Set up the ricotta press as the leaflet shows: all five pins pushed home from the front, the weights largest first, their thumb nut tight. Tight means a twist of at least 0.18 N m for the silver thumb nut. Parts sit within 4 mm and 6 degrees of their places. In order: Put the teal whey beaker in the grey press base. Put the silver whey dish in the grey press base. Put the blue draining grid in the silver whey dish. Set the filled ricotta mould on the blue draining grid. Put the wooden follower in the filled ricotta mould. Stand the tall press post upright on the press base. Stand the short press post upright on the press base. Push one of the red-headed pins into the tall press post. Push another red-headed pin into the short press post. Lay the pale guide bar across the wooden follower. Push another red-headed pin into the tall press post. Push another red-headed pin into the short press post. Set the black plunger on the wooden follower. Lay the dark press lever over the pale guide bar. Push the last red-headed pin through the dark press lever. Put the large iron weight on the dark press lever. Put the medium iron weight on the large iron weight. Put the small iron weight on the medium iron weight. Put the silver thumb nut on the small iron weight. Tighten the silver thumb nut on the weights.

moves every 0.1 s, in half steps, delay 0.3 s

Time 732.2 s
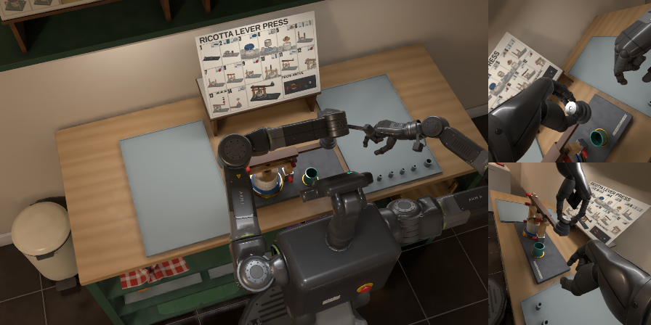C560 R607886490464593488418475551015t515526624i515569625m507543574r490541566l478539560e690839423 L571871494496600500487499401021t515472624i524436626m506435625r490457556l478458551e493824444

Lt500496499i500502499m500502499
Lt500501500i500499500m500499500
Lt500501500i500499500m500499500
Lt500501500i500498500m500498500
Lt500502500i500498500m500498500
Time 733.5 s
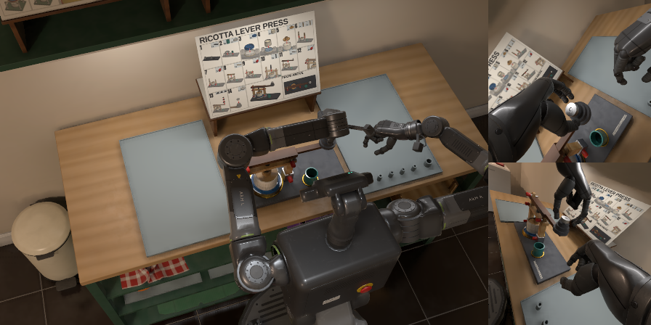C560 R607886490464593488418475551015t515526624i515569625m507543574r490541566l478539560e690839423 L571871494496600500486499401042t514482624i524425625m506425625r490459560l478460555e493824444

Lr500500501
Lt501502500i500499500m500498500
L499492498t501507500i500493500m500493500
L499482498t500512500i500488500m500488500
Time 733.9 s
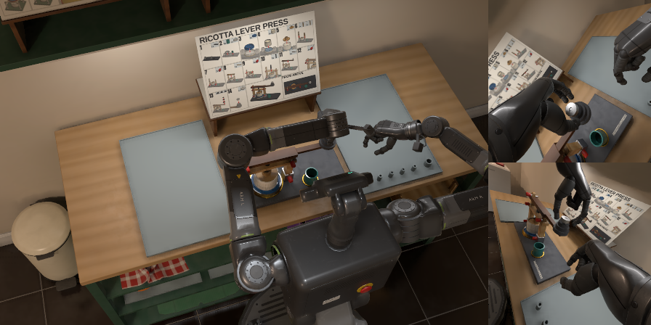C560 R607886490464593488418475551015t515526624i515569625m507543574r490541566l478539560e690839423 L571871494496600500486499401042t514482624i523425625m506425625r490460565l479461559e493824444

L498464494
L500446487e507466490
L506434471e511444482
L513434450e513430473
L521440427e517420465
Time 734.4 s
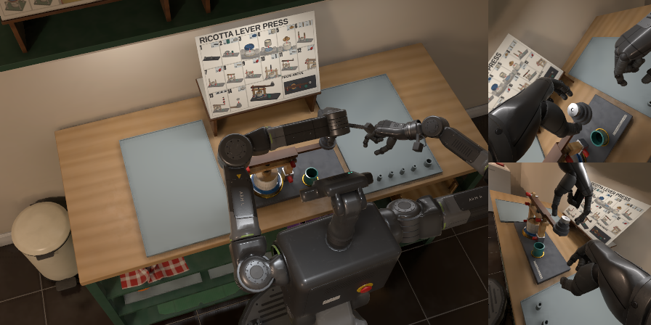C560 R607886490464593488418475551015t515526624i515569625m507543574r490541566l478539560e690839423 L571868494496600500486499401063t515492624i523414625m506414625r490460566l478461560e493822444

L526448411e519418458
L527454403e524418452
L528460404e527418445
L522468422e526434451
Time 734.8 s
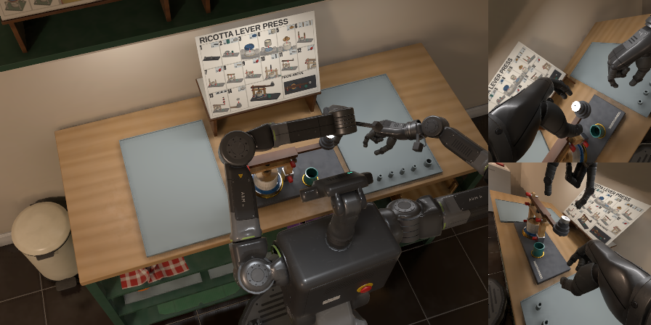C560 R607886490464593488418475551015t515526624i515569625m507543574r490541566l478539560e690839423 L574856485496600500486499401066t515494624i523413625m506413625r490460566l478461560e494809438

L514478445e520454463
L506488471e513474478
hold
hold
